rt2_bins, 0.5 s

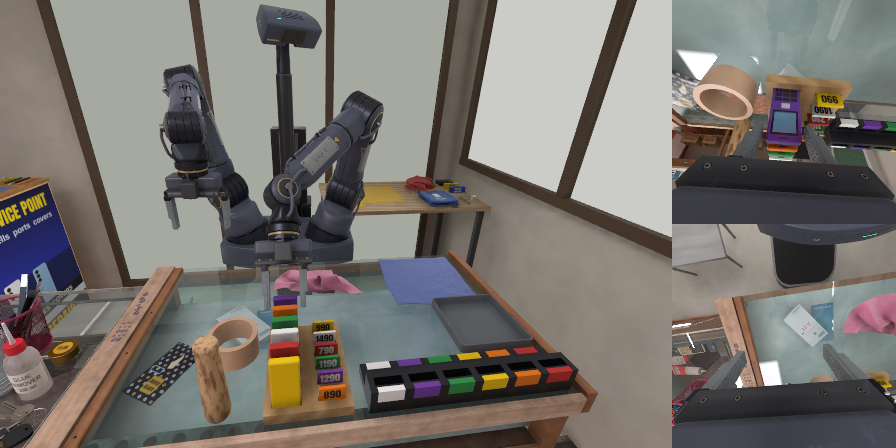R 387 -183 1101, 0 0 -100, 0 100 0, 110. L 596 29 1020, 57 3 -82, -6 100 0, 58. Base. Camera 1100 83 1405, -91 8 -40, 8 100 2

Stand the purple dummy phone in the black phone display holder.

0 128 128 128 128 128 128 0 128 128 128 128 129 128 144 128 128 128
